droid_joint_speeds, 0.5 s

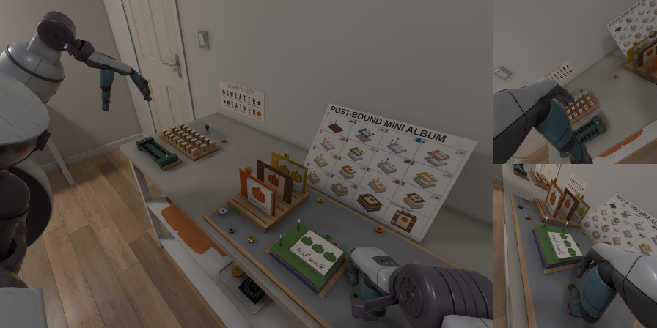R joints 120 81 -88 123 89 -48 -5, 638 -308 817, 3 2 -100, 70 71 3, 14, tips 24 34 133, 26 83 135, 9 54 93. L joints 10 77 71 125 89 -98 23, 490 527 1083, 0 0 -100, -100 0 0, 119, tips 21 14 152, 30 -130 154, 6 -130 154. Torso joints 267. Base. Camera 279 -374 1353, 53 65 -55, 76 -65 -3

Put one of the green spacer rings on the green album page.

[0.05, -0.04, -0.16, -0.02, -0.07, 0.10, 0.03, 0.88, 0.000, 0.000, 0.000, 0.000, 0.000, 0.000, 0.000, 0.000, 0.000, 0.00, 0.00, 0.00, 0.00, 0.00, 0.00, 0.00, 0.00, 0.000, 0.000, 0.000, 0.000, 0.000, 0.000, 0.000, 0.000, 0.000, -0.001, 0.000, 0.000, 0.000]
